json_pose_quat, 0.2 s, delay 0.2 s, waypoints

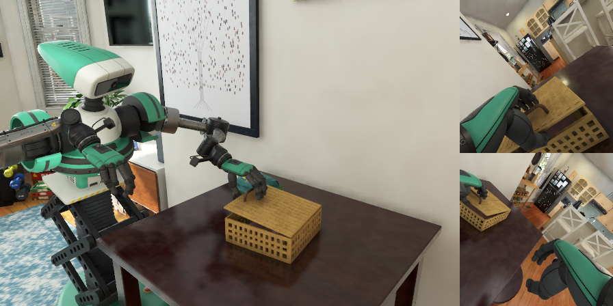R 470 -152 967, 17 2 -98, 97 17 17, 36, tips 15 21 124, 23 72 126, 7 73 125, -10 40 66, -21 39 59. L 619 202 858, 40 4 -91, -91 -9 -41, 60, tips 15 -10 124, 21 -85 125, 4 -84 125, -12 -85 122, -27 -87 109. Camera 1264 -603 1352, -63 71 -32, 75 66 -3
{"right": {"position": [0.470, -0.152, 0.967], "rotation": [0.058, 0.640, 0.764, 0.065], "gripper": 0.036, "thumb": [0.015, 0.021, 0.124], "index": [0.023, 0.072, 0.126], "middle": [0.007, 0.073, 0.125], "ring": [-0.010, 0.040, 0.066], "little": [-0.021, 0.039, 0.059]}, "left": {"position": [0.619, 0.202, 0.858], "rotation": [0.154, -0.726, 0.656, -0.139], "gripper": 0.060, "thumb": [0.015, -0.010, 0.124], "index": [0.021, -0.085, 0.125], "middle": [0.004, -0.084, 0.125], "ring": [-0.012, -0.085, 0.122], "little": [-0.027, -0.087, 0.109]}}

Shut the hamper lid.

{"right": {"position": [0.471, -0.152, 0.967], "rotation": [0.057, 0.640, 0.764, 0.063], "index": [0.023, 0.073, 0.125]}, "left": {"position": [0.615, 0.202, 0.855], "gripper": 0.059, "index": [0.022, -0.085, 0.125], "middle": [0.004, -0.085, 0.125], "little": [-0.027, -0.088, 0.109]}}
